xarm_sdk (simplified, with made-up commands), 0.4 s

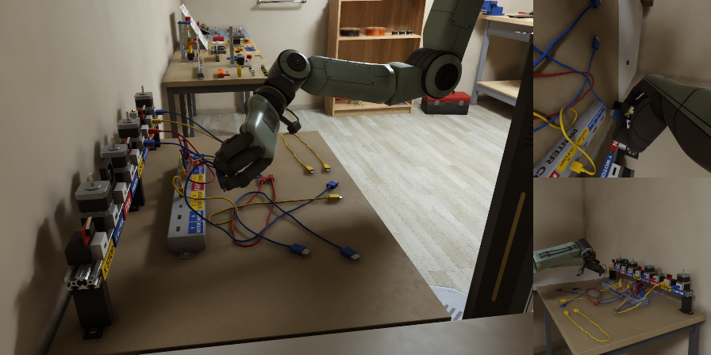R 270 594 107, 43 69 -59, -86 51 -3, 4, tips 22 39 128, 25 71 131, 8 54 76, -13 52 67. Base. Camera -262 1023 434, 62 -65 -43, -73 -69 -1
arm.set_servo_cartesian([270.3, 593.9, 107.4, -177.5, 54.1, -118.6])
arm.set_gripper_position(29)
arm.move_thumb(22.5, 39.4, 128.4)
arm.move_index(24.6, 70.9, 131.0)
arm.move_middle(8.2, 53.9, 75.7)
arm.move_ring(-13.5, 51.8, 67.0)
base.move(0.0, 0.0, 0.0)

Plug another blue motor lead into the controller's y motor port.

arm.set_servo_cartesian([285.1, 666.4, 87.6, -190.5, 65.7, -136.5])
arm.set_gripper_position(0)
arm.move_thumb(25.5, 60.8, 116.7)
arm.move_index(28.6, 49.8, 117.0)
arm.move_middle(8.2, 53.9, 75.6)
arm.move_ring(-13.4, 51.8, 66.9)
